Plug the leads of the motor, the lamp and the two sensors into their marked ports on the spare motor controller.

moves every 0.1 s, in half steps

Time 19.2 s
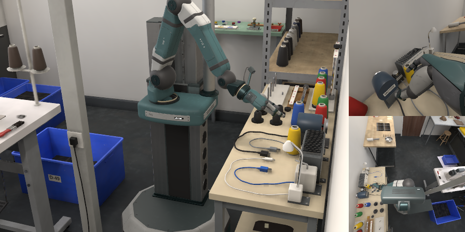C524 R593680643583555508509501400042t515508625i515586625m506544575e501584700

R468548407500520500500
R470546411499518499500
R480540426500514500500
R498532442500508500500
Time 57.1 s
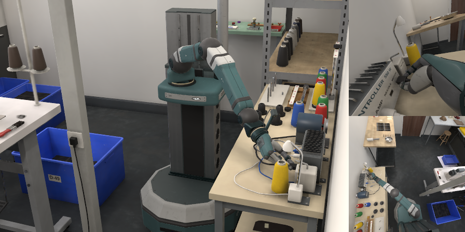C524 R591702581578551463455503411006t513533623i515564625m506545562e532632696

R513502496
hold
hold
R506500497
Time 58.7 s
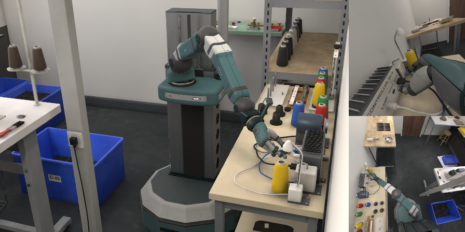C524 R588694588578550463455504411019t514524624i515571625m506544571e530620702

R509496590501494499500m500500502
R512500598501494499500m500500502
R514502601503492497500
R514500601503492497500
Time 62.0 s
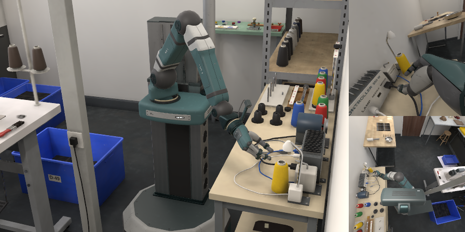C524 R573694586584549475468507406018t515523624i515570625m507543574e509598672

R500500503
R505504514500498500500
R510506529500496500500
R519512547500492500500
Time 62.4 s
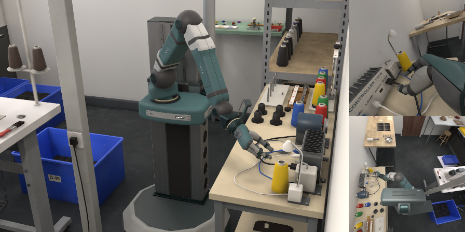C524 R574694590584549476469507405018t515523624i515570625m507543574e510598673

R524516562500490500500
R530518571500488500500
R531518575500486500500
R531518575500486500500
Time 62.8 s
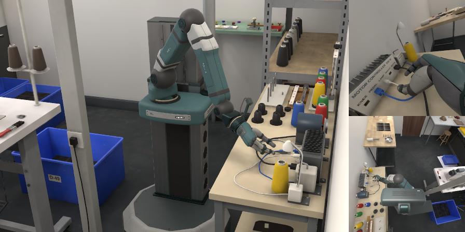C524 R580698605586549484478507403018t515523624i515570625m507543574e513597676

R531518575500486500500
R531518572500486500500
R530516568500486500500
R523514555501490499500
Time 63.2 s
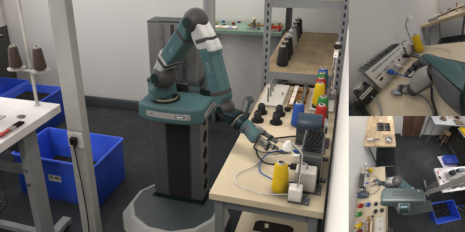C524 R586702619587549492487506401018t515523624i515570625m507543574e516597679

R517508539501492499500
R509504522
hold
R501500501
hold
R503502500
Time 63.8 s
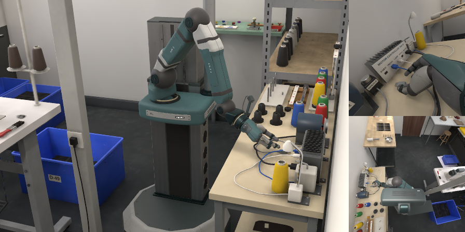C524 R587703623587549494489507401018t515523624i515570625m507543574e518598680

R509508498
R516516494500498500500
R516526494
R514532495
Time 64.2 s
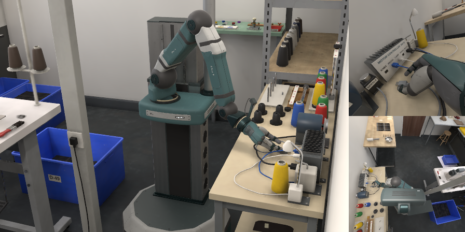C524 R590706622587549495490507401018t515523624i515570625m507543574e521600678

R509530498
R503524500
R500512500
hold
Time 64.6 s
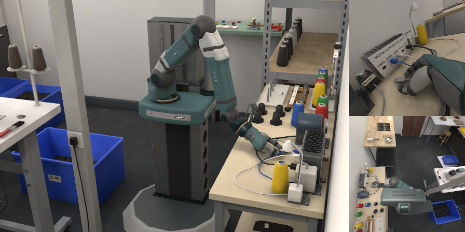C524 R591710622587548495491507401018t515523624i516570625m507543574e524604676

hold
Rt500505500i499496500
hold
Ri499495500
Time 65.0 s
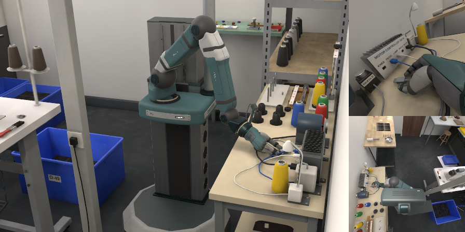C524 R591710621588548495491507401013t515527624i515568626m507543574e524604676

Rt500504500i500494500
Rt500504500i500494500
Ri500494500
Rt500504500i500494500
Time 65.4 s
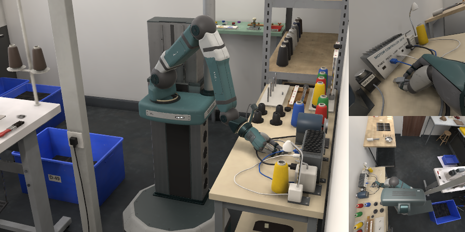C524 R591711621587548495491507401007t515531624i516562626m507543574e524604676

Rt500504500i501494500
Rt500503499i500494498
Rt501512496i502486495m500500498
Rt502520493i504478491m500500497
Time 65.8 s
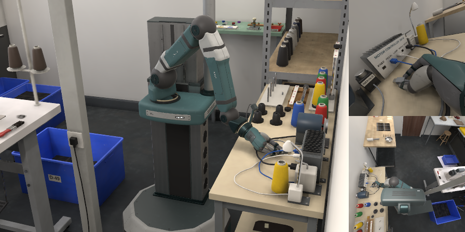C524 R591711621587548495491507401004t515532624i516559626m507543573e524604676

Rt502523492i504477491
R500492500t502519494i502480492m500500497
R500478500t501513496i497488495m500500497
R501460499t502510497i499490496m500500497
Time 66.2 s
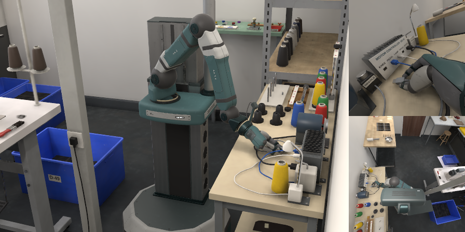C524 R591708621587549495491507401004t514532624i517558626m507543569e523603677

R502444496m500500497
R498442486500502500500m500500497
R489452467500506500500m500500497
R478468447500510500500
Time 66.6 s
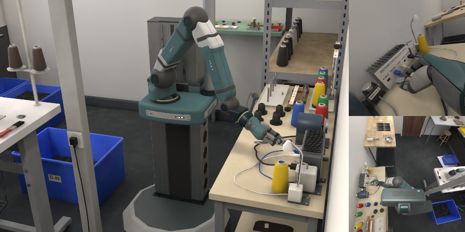C524 R591698618587548493489507401004t515532624i516558626m507544566e517597681

R470480429500514500500t501511497m500500497
R466490422500514500500
R465492418500514500500
R465492418500514500500m500501499
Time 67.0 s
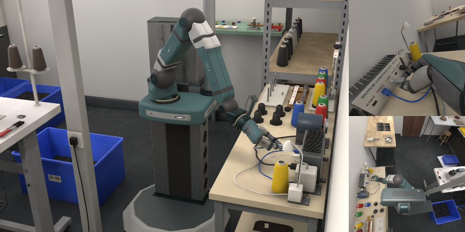C524 R584695601586549484478507403004t515532624i516559626m507544564e513597677

R465492421500514500500
R469494434500512500500t501512497i501488496
R476496454500508500500t501511497i501489496
R484496471
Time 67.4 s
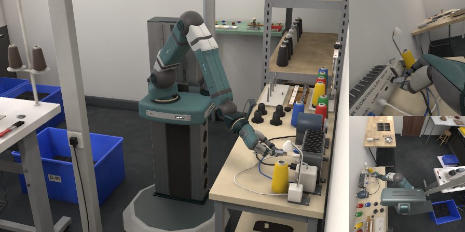C524 R579694588585549478471507405005t514532624i516558625m507545563e512599673

R492498486499502501500
R496500496
hold
hold
B496500500
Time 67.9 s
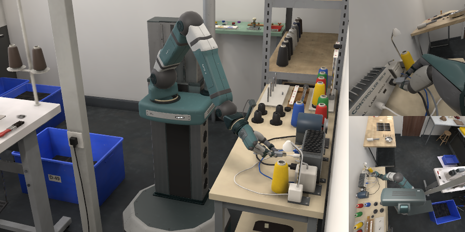C524 R578694587584549477470507405005t514531624i516558625m507545563e511599672

B485500500
B470500500
B456500500
B446500501
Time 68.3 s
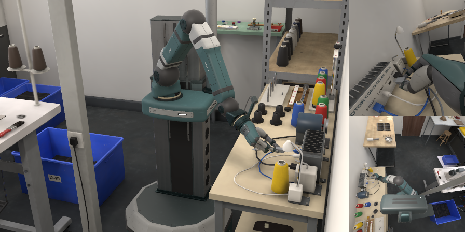C524 R581694595584549477471507405005t514531624i516558625m507545563e515599682

B440500501
B441500501
B446500500
B457500500
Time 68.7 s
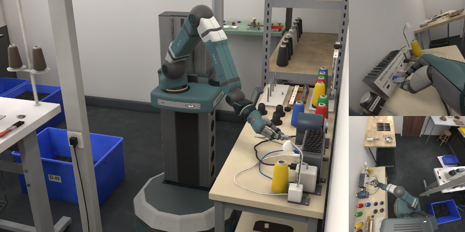C524 R591694620584549477471507405005t514531624i516558625m507545563e524599705

B470500500
B486500500
hold
hold
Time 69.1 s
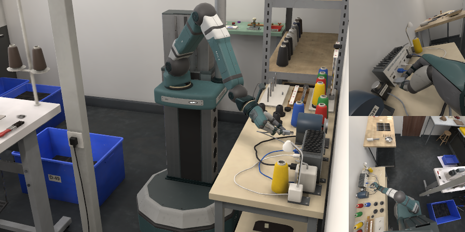C524 R594694628584549477471507405005t514531624i516558625m507545563e527599712

hold
hold
hold
hold
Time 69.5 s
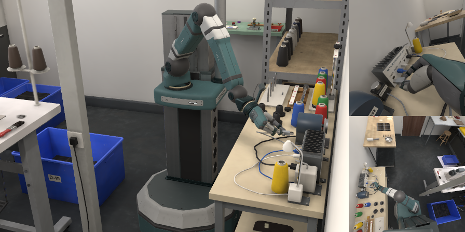C524 R593694627584549478471507405005t514531624i516558625m507545563e527599712

R495500486500502500500
R489500467500506500500
R480502443501508499500
R473500427501512499500t500511497
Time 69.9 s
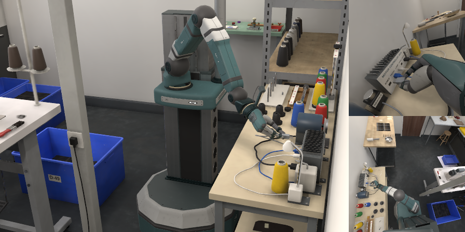C524 R591694619583549474466507406005t514531624i516558625m507545563e526601709

R467500411501514499500
R464500405501514501500
R467504408501512501500t501513496i503487496
R472506417500510500500t501516495i503485494
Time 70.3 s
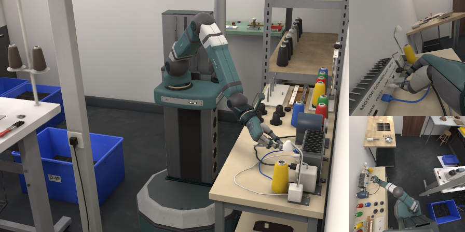C524 R585695600581549468459509409005t514532624i517558626m507545563e525607702

R487514439t502518494i503483493
R500522459t502520493i502481492
R512526478t503518495i502483494
R516528488t502511497i501490497m500501499
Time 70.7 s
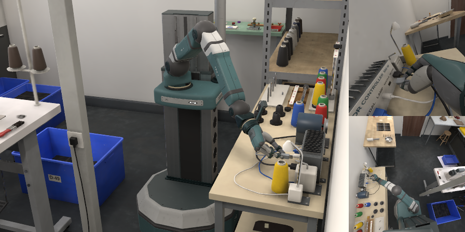C524 R586699592580549467457508410004t513532624i516558626m507545563e526614696

R520522492500498500500
R522516491500498500500
R513508493
hold
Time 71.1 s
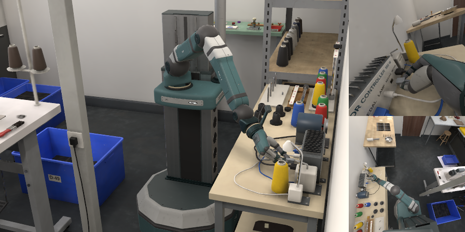C524 R589702591581549468458509409005t513532624i516559626m507545562e528618694

R499500501
hold
R500500500
R503498497506502497500
R506498495510504496500
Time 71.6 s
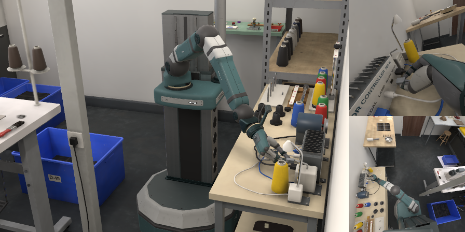C524 R590702591581549468458511410005t513532624i516559626m507545562e528618694

R507498496
R506498497
R506500497500500500500t503510497
R507500499
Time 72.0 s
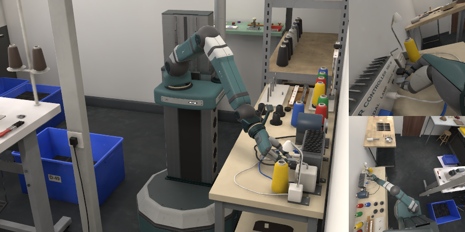C524 R591702590581549469457514411005t513532624i516559626m507545562e529618693

R509500498
R509498498500500500500
hold
R504498499500500500500t502513496i502486495
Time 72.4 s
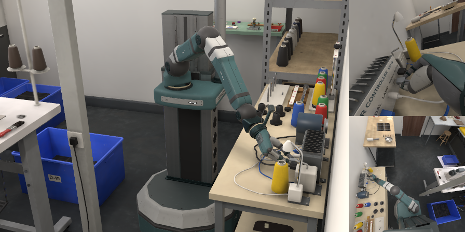C524 R592702590582549469458514410005t514532624i516559626m507545562e529619693

Rt503515495i503484494
R503500500t503517495i503482493
Rt504519494i504480492
R506500500t504521493i504478491
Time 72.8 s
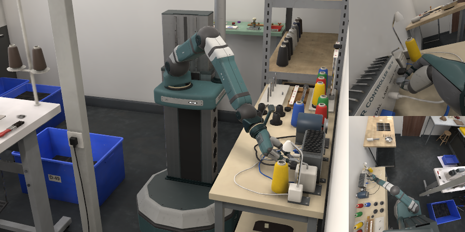C524 R592702590582549469458514410004t514533624i518559626m507545562e529619693

R508502500500498500500t504522492i504477490
R513502499
R514502498
R514500498
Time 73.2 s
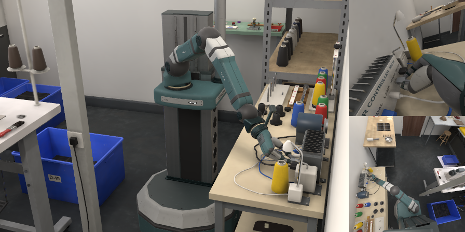C524 R593702589582549470458514410004t513533624i516559626m507545562e530620693

R517500498500498500500
R519500497
R520502498
R520502498
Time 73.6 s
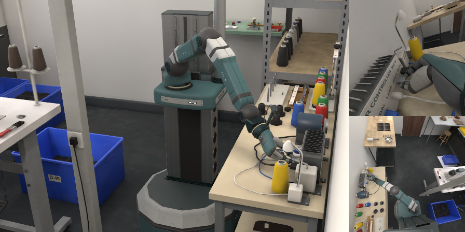C524 R595702589582549470459514410004t512533624i516559626m507545562e530620693

hold
hold
R507500499t504515495i503484494
R503500500t501504499i501495499
R503500500t500499500i500501500
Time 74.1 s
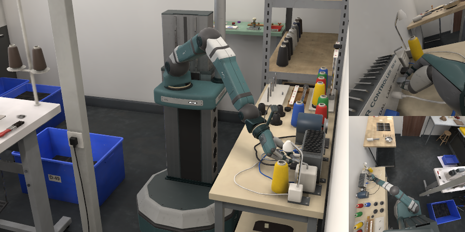C524 R595702589582549470459514410004t512533624i516559626m507545562e530620693

R501498501t500497500i500503500
R496486504500500500500t500496500i499503500
R487472507
R471458510500504500500t500499500
